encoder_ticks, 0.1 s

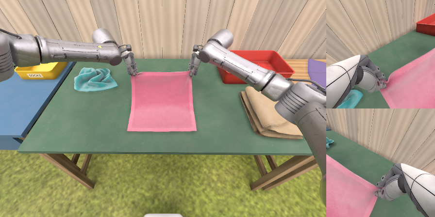R joints 61 38 -52 79 57 -64 48, 804 -146 151, -11 24 -96, 99 10 -9, 0, tips 17 42 135, 26 53 135, 6 54 136, -11 52 132. L joints 85 47 -97 81 78 -36 61, 806 153 152, -11 -24 -96, -99 11 9, 0, tips 17 -42 135, 25 -54 136, 9 -55 137, -11 -51 132. Torso joints 738. Base. Head 0 49. Camera 136 0 633, 65 0 -76, 0 -100 0
2744,2484,1458,2950,2694,1325,2596,0,17,42,135,26,53,135,6,54,136,-11,52,132,3016,2587,943,2969,2934,1643,2741,0,17,-42,135,25,-54,136,9,-55,137,-11,-51,132,738,0,0,2048,2049,2603

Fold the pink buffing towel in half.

2757,2453,1452,2874,2701,1349,2563,0,22,77,118,19,34,126,5,42,130,-11,52,132,3003,2546,953,2891,2981,1647,2677,0,22,-77,118,20,-35,127,6,-42,130,-11,-51,132,738,0,0,2048,2049,2603
